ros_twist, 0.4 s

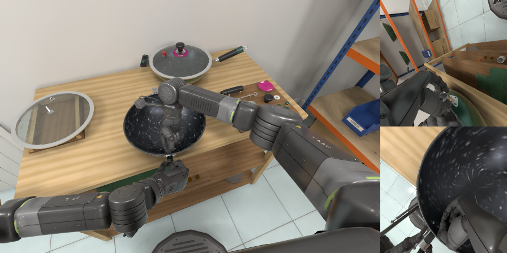R 396 0 58, -83 -2 -56, 53 26 -81, 0, tips 18 36 106, 20 54 108, 6 43 68, -10 42 61, -22 40 55. L 337 2 88, 88 0 -47, 18 92 34, 18, tips 15 -28 124, 24 -59 125, 6 -63 125, -10 -43 56, -22 -42 51. Base. Head -10 52. Camera 66 -12 631, 60 -11 -79, -17 -98 0

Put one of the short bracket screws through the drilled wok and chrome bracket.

right_twist: {linear: {x: -0.004, y: 0.000, z: -0.003}, angular: {x: 0.00, y: 0.00, z: 0.00}}
right_gripper: {position: 0.000}
right_thumb: {thumb_x: 0.000, thumb_y: 0.000, thumb_z: 0.000}
right_index: {index_x: 0.000, index_y: 0.000, index_z: 0.000}
right_middle: {middle_x: 0.000, middle_y: 0.000, middle_z: 0.000}
right_ring: {ring_x: 0.000, ring_y: 0.000, ring_z: 0.000}
right_little: {little_x: 0.000, little_y: 0.000, little_z: 0.000}
left_twist: {linear: {x: 0.000, y: 0.000, z: 0.000}, angular: {x: 0.00, y: 0.00, z: 0.00}}
left_gripper: {position: 0.003}
left_thumb: {thumb_x: 0.000, thumb_y: 0.000, thumb_z: 0.000}
left_index: {index_x: 0.000, index_y: 0.000, index_z: 0.000}
left_middle: {middle_x: 0.000, middle_y: 0.000, middle_z: 0.000}
left_ring: {ring_x: 0.000, ring_y: 0.000, ring_z: 0.000}
left_little: {little_x: 0.000, little_y: 0.000, little_z: 0.000}
cmd_vel: {linear: {x: 0.000, y: 0.000}, angular: {z: 0.000}}
head: {pan: 0.00, tilt: 0.00}
